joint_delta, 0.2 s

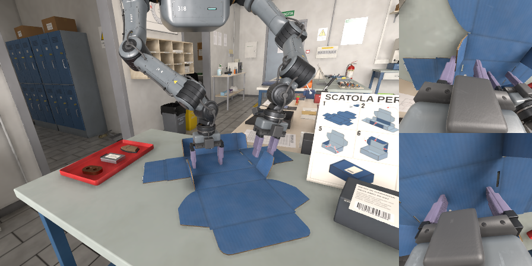R joints 35 10 -70 56 -56 -45 112, 406 -55 15, 0 0 -100, 0 -100 0, 94. L joints 44 21 -68 56 -59 -23 106, 493 126 69, 0 -21 -98, 0 -98 21, 44. Torso joints 644. Base. Camera 1039 -203 377, -92 18 -35, 20 98 -4

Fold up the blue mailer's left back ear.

R498497494488514506491500 L511446493469494464523499 T499 B500500500
